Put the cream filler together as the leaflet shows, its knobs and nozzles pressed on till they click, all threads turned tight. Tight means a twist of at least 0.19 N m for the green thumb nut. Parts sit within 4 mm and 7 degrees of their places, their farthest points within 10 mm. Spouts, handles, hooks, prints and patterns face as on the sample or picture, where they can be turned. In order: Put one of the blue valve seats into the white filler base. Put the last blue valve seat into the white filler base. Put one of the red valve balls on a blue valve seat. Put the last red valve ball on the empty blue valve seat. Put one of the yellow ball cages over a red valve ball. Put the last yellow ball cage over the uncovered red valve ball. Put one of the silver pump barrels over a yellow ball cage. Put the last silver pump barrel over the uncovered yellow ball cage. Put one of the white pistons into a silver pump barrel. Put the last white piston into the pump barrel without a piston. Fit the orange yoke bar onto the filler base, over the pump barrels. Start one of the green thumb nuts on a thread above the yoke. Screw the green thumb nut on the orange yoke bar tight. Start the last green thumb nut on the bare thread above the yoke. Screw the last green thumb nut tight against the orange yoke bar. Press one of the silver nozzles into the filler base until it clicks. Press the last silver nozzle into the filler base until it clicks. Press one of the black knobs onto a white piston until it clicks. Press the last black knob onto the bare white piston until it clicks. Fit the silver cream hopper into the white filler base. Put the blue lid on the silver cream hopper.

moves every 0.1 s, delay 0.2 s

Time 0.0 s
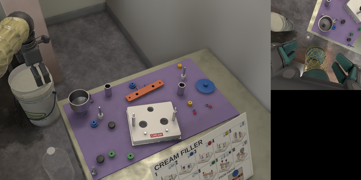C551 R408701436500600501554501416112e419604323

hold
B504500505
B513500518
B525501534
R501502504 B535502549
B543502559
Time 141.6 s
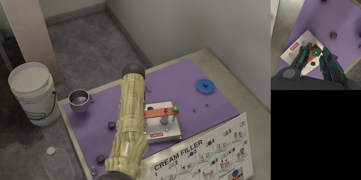C551 R500745422500600501435499576035e488664304

hold
R500500500500500500465
hold
hold
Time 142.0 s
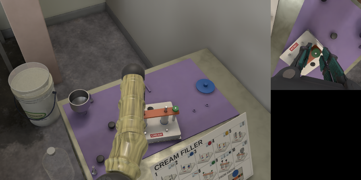C551 R500746422500600501435499576034e488665304

hold
R499499500500508500500
R499499500500529500500
R499499500500546500500e495489504
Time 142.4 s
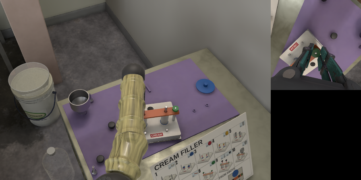C551 R500746422500600501436499576024e488665304

R499499500500551500500
R499499500500552500500e493487505
R499499500500553500500
R499499500500552500500e492485506
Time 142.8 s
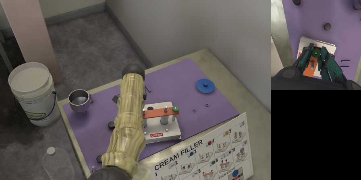C551 R500746422500600501496499600024e486660306

R499499500500553500500
R499499500500553500500e490483507
R499499500500553500500
R499499500500553500500e488482508
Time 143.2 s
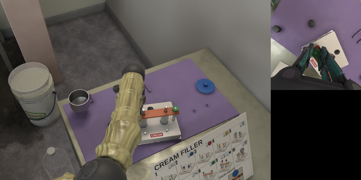C551 R499746422500600501568499573024e482653308

R499499500500552500500
R499499500500552500500e487482510
R499499500500552500500
R499499500500553500500e484480513
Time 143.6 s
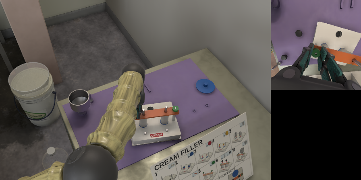C551 R499746422500600501600500503024e477645312

R499499500500553500500
R499499500500552500500e481479515
R499499500500552500500
R500499500500552500500e478480518
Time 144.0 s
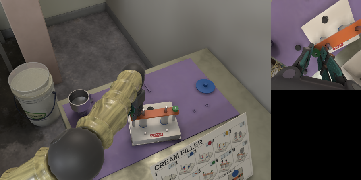C551 R499746423500600501572501431023e470637317

R500499500500553500500
R500499500500552500500e476482520
R500499500500552500500
R500498500500552500500e474483524
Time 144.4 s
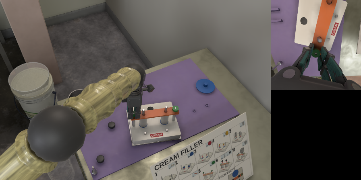C551 R499746423500600501502501400023e461628326

R500498500499553500500
R500498500499553500500e471487527
R500498500499552500500
R500498500499552500500e470490529
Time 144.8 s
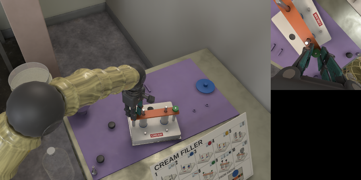C551 R499746423499600501430500429023e449621336

R500498500499552500500
R500498500499544500500e475495526
R500498500499524500500
hold
